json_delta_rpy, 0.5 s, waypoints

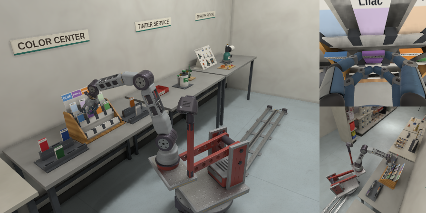R 722 -462 178, 21 -43 -88, -90 -44 0, 48, tips 18 -30 146, 18 34 147, -18 7 141, -18 -7 141. Base. Camera 873 1214 903, -36 -84 -41, -91 42 -6

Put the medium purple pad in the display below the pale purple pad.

{"arm": {"position": {"x": -0.5, "y": 15.9, "z": 50.7}, "rotation": {"roll": -0.7, "pitch": -0.1, "yaw": 0.0}, "grip": 0.50, "thumb": {"thumb_x": 0.0, "thumb_y": -7.8, "thumb_z": 0.0}, "index": {"index_x": 0.0, "index_y": 6.0, "index_z": -0.8}, "middle": {"middle_x": 0.0, "middle_y": 25.0, "middle_z": 5.5}, "ring": {"ring_x": 0.0, "ring_y": -25.0, "ring_z": 5.5}}}
